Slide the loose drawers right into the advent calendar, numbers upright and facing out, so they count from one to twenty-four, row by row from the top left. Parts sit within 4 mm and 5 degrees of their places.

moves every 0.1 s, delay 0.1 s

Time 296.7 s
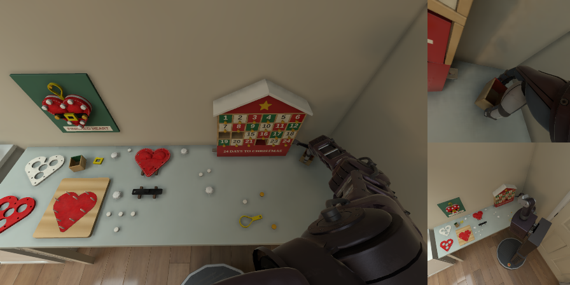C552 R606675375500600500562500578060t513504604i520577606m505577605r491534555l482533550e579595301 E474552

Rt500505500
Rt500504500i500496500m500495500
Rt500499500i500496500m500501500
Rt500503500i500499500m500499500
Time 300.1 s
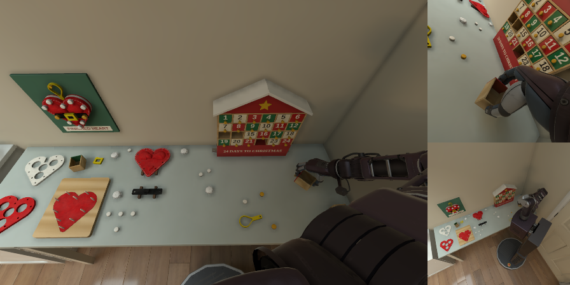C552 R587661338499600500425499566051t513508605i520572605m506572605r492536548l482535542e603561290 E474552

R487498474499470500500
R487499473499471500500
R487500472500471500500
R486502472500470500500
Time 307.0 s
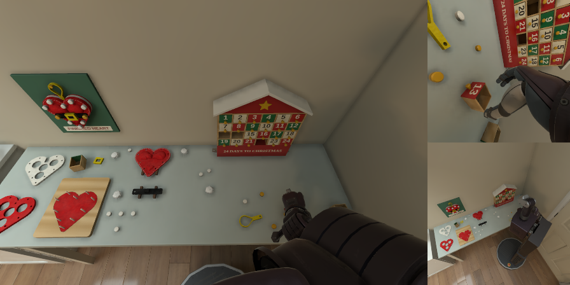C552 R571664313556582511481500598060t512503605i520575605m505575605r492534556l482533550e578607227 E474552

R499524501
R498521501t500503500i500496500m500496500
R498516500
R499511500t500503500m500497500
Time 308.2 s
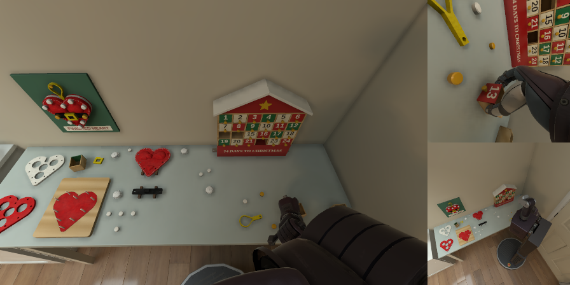C552 R571675313556582511481500598044t512510605i520566605m505566605r492534556l482533550e574611229 E474552

Rt501514498i499494499m500495498r500500497l501500498
Rt501519497i499492499m500492498
Rr500500497l501500498
Rt501518497i499490499m500490498l500500498
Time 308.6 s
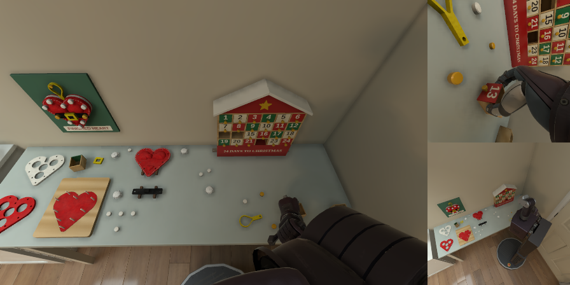C552 R571675313556582511481500598041t513512604i520566605m505566605r492534553l482533548e574611229 E474552

Rr500500498
Rr500500498l500500498
Rr500500498
R498494501
R497483502t501519497r500501498l500501498
R492472507500496500500
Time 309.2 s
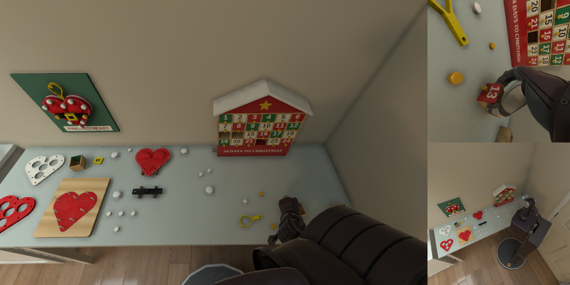C552 R571675313556582511481500598041t513512604i520565605m506565605r492533550l482533545e574610229 E474552

R484466514500488500500
R474466523500480500500
R465471532500474500500i500490499m499491498r499501499l500501499
R460478536500471500500e529488548
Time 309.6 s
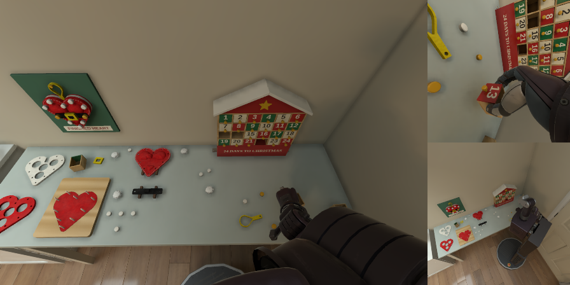C552 R565662319554582519467500594041t513512604i520565605m506565605r492534548l482534543e582606233 E474552

R459482535500471500500e526487553
R459483533500471500500e523484555
R460484530500471500500r500501499
R460485528500470500500
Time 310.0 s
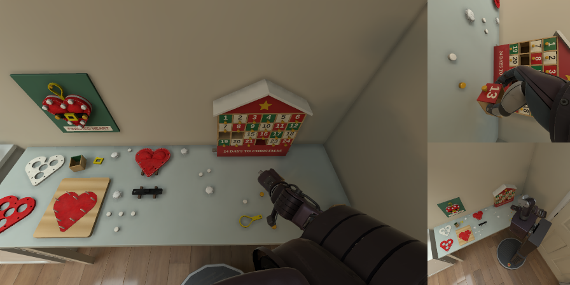C552 R549655333543582539433500574041t513512604i520565606m505565605r491535548l482535543e592602253 E474552

R460486527500470501500
R458486527500470501500
R456486527500470501500
R457486526500472500500
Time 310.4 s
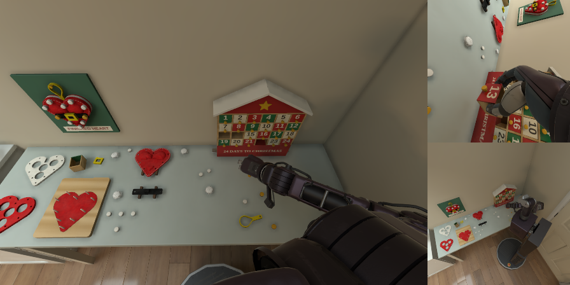C552 R532649344523582553409500540041t513512604i520565606m505565605r491536547l482535543e595593276 E474552

R460486526500474500500
R467489524499479501500
R475492523499485501500
R484494522500491501500
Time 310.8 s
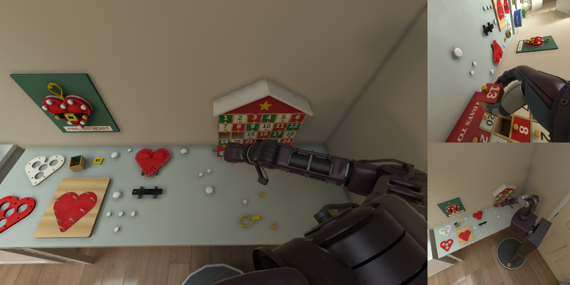C552 R516644353504582557400501506041t513512604i520565606m505565605r491536547l482535543e591586295 E474552

R489496521
R493497517
R496499511
R498499506
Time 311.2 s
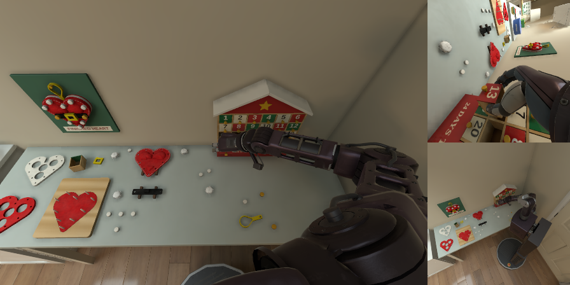C552 R511642362499582557400500498041t513512604i520565606m505565605r491536547l482535543e586584303 E474552

hold
hold
hold
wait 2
R499500498
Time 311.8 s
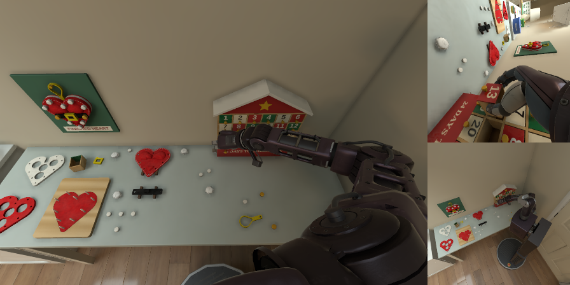C552 R511642364499582557400500498041t513512604i520565606m505565605r491536547l482535543e585585304 E474552

hold
hold
hold
R500499500500499500500
R500500503500498501500
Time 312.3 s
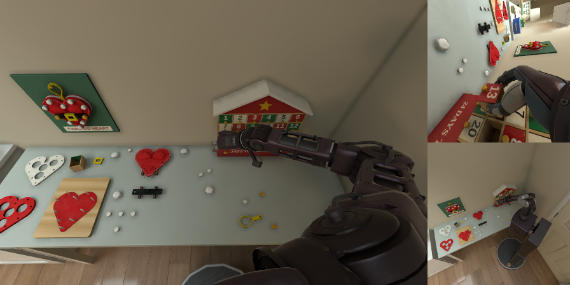C552 R511642363499582557400500498041t513512604i520565606m505565605r491536547l482535543e585585303 E474552

R500500505
R499500505
R499499505
R499499505
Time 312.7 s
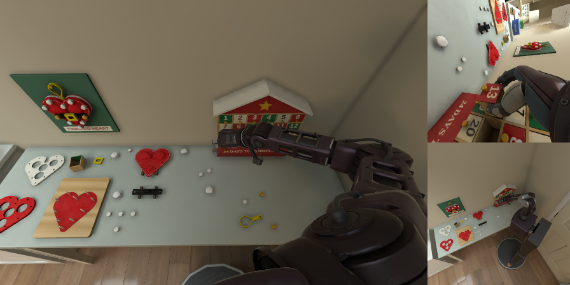C552 R511642366497582557400499497041t513512604i520565606m505565605r491536547l482535543e584584305 E474552

R499499505
R499500505
R499500505
R499499505
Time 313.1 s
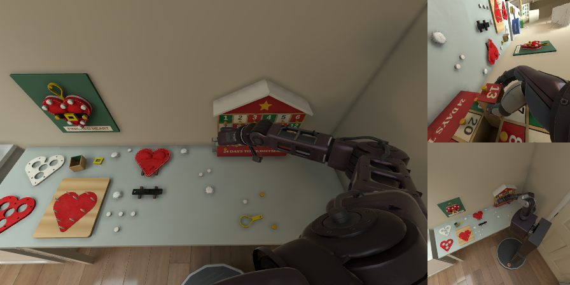C552 R511643368497582557400499497041t513512604i520565606m505565605r491536547l482535543e583584306 E474552

R499499505
R500500505
R499500504
R499499505
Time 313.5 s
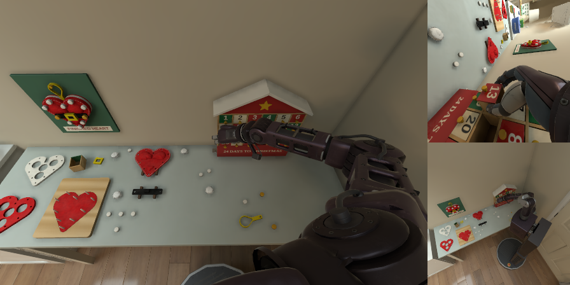C552 R511643370497582557400499497041t513512604i520565606m505565605r491536547l482535543e582584307 E474552

R499499505
R499499505
R499500504
R499499505
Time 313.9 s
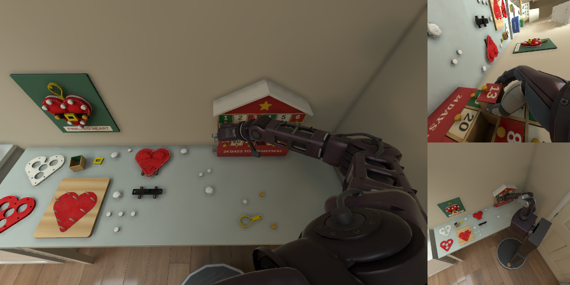C552 R511642373497582557400499497041t513512604i520565606m505565605r491536547l482535543e581584308 E474552

R499499504
hold
hold
hold
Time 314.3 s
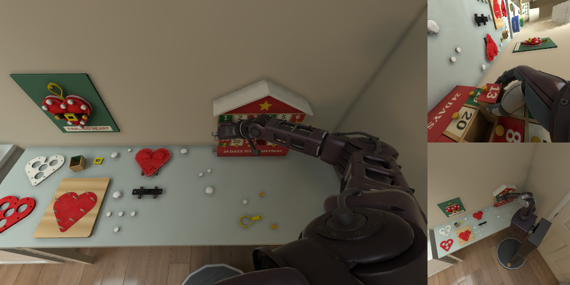C552 R511642374497582557400499497041t513512604i520565606m505565605r491536547l482535543e580584309 E474552

R500499499t500512499i499493499m500494499
Rt500503500i500498500m500499500
Rt500499500i500502500m500502500
Rt500497500i500504500m500504500
R500500496t500494500i500507500m500506500r500500501l500500501
R499500493t500491500i500509500m500508500r500500503l500499503
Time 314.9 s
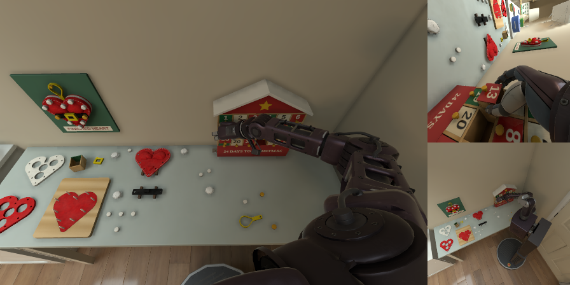C552 R511642374497582557400499497046t512509604i520567606m505568605r491536547l482535543e580584309 E474552

R499500487502500500500t500495500r500499503l501497503
R499499483504500500500i500503500r500498505l500499503
R500500480507500500500r500499503l500500502
R501500482510500500500r500500503l500500501
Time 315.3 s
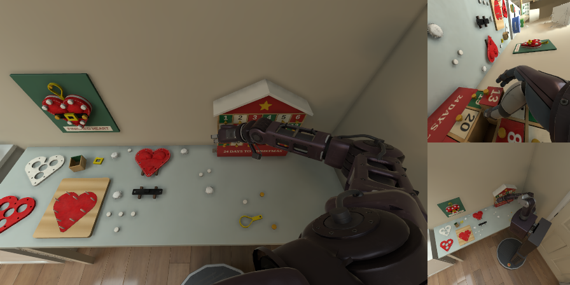C552 R511642370497581559400499497060t512503605i520576606m505575605r491535551l482533546e583584306 E474552

R507501487512500499500r500500502l501500501
R512501494512501499500l501500501
R515502498511501499500r500500502l500500502
R515502501510500500500
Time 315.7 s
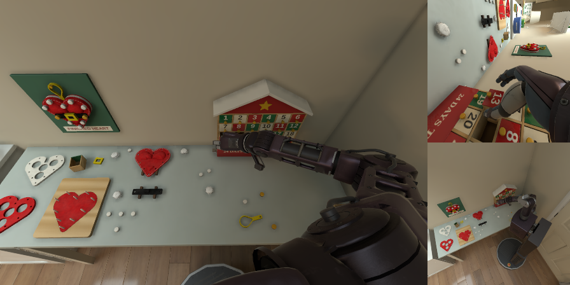C552 R514642366498571570400500497060t512503604i520576606m505575605r492534554l482533547e587588299 E474552

R510501506508500500500r500500501
R504500511l501500501
R500500514
R499500515
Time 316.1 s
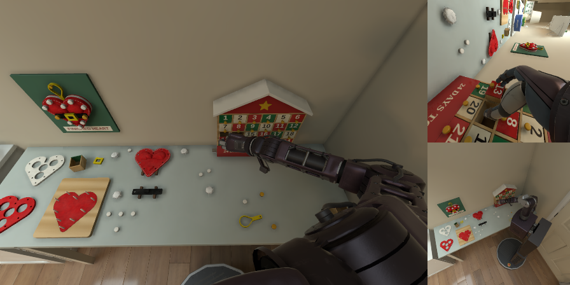C552 R518643368498563577400500497060t512503604i520576606m505575605r492534555l482533549e588589296 E474552

R499500513
R499500511
R499499508
R499499505501500500500
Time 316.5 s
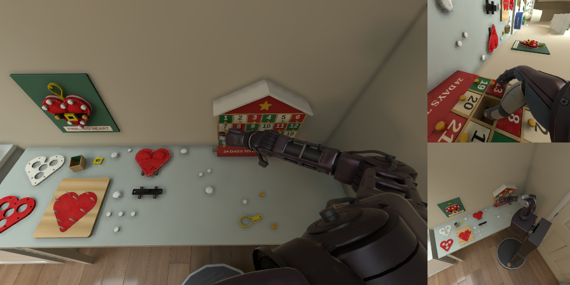C552 R518643374498563577400500497060t512503605i520576606m505575605r492534555l482533550e586587300 E474552

hold
hold
R501500491t500495500i500505500m499506500
R503500481m499507500
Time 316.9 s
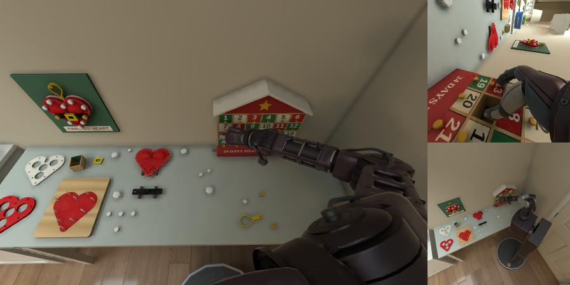C552 R518643375498563578400500497060t512503605i520576606m506575605r492534555l482533550e586587301 E474552

R507501473501503500500
R511500472502507501500m500501500
R520501471503512501500
R530501471505517501500
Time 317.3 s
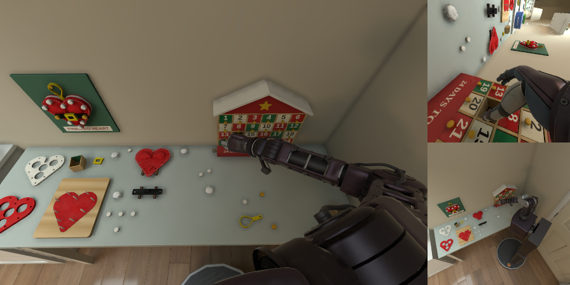C552 R521643366501562579400499501071t512498604i520581606m505581605r492534555l482533550e590592291 E474552

R542502472505522501500
R550504471504526502500
R554505470502528502500
R554506470500529502500
